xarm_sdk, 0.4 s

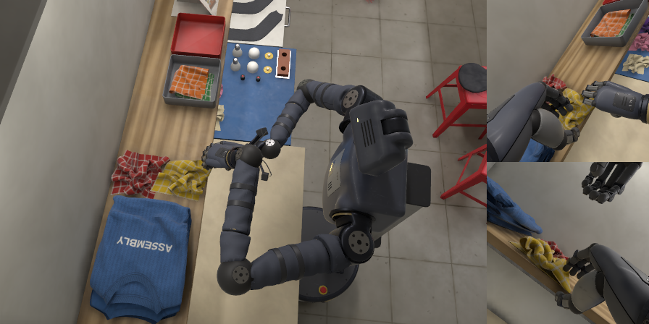R 531 -34 425, 71 21 -67, 63 22 74, 38, tips 15 20 124, 21 73 125, 4 73 125, -13 74 122, -27 76 109. L 475 16 574, 1 3 -100, -92 38 0, 30, tips 15 -24 124, 21 -69 125, 4 -69 125, -13 -70 122, -27 -72 109. Base. Camera 326 510 1784, 6 -39 -92, -98 -19 1
right.set_servo_cartesian([531.3, -34.5, 424.9, 132.0, 1.2, 107.4])
right.set_gripper_position(334)
right.move_thumb(15.2, 20.4, 124.3)
right.move_index(21.1, 73.0, 125.2)
right.move_middle(4.0, 73.2, 125.3)
right.move_ring(-12.8, 73.6, 121.9)
right.move_little(-27.2, 75.6, 109.3)
left.set_servo_cartesian([475.0, 16.3, 573.6, 179.9, 1.8, -112.5])
left.set_gripper_position(265)
left.move_thumb(14.7, -24.3, 124.3)
left.move_index(20.7, -69.0, 125.0)
left.move_middle(4.0, -69.3, 125.5)
left.move_ring(-12.8, -69.7, 121.5)
left.move_little(-27.2, -71.9, 109.2)
base.move(0.0, 0.0, 0.0)

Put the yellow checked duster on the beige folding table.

right.set_servo_cartesian([531.2, -34.5, 424.7, 132.0, 1.2, 107.4])
right.set_gripper_position(247)
right.move_thumb(15.3, 27.2, 124.0)
right.move_index(21.1, 69.4, 125.2)
right.move_middle(4.0, 69.6, 125.2)
right.move_ring(-12.9, 66.9, 121.9)
right.move_little(-27.3, 69.6, 109.3)
left.set_servo_cartesian([475.2, 16.2, 573.4, 179.9, 1.9, -112.4])
left.set_gripper_position(264)
left.move_thumb(14.8, -24.5, 124.1)
left.move_index(21.0, -68.5, 125.0)
left.move_middle(4.1, -69.0, 125.1)
left.move_ring(-12.7, -69.7, 121.5)
left.move_little(-27.2, -71.7, 109.2)
